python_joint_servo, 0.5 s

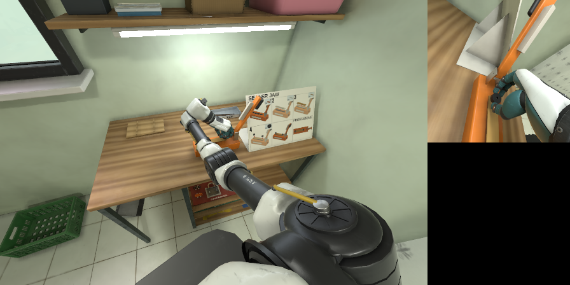R joints 51 8 42 -37 -111 111, 519 -430 884, -9 -12 -99, -57 -81 15, 19, tips 14 29 124, 23 64 125, 6 64 125, -10 43 56, -22 42 51. Torso joints 348. Base. Head -34 45. Camera 77 -49 1449, 56 -39 -73, -56 -83 2
arm.servo_j([0.888, 0.146, 0.733, -0.640, -1.940, 1.932])
arm.gripper.move(0.019)
arm.move_thumb(0.014, 0.029, 0.124)
arm.move_index(0.023, 0.064, 0.125)
arm.move_middle(0.006, 0.064, 0.125)
arm.move_ring(-0.010, 0.043, 0.056)
arm.move_little(-0.022, 0.042, 0.051)
torso.move(0.348)
base.move(0.000, 0.000, 0.000)
head.move(-0.595, 0.787)

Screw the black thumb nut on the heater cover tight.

arm.servo_j([0.749, 0.145, 0.991, -0.690, -1.869, 1.673])
arm.gripper.move(0.028)
arm.move_thumb(0.014, 0.024, 0.124)
arm.move_index(0.024, 0.068, 0.126)
arm.move_middle(0.006, 0.068, 0.125)
arm.move_little(-0.021, 0.041, 0.051)
head.move(-0.592, 0.788)
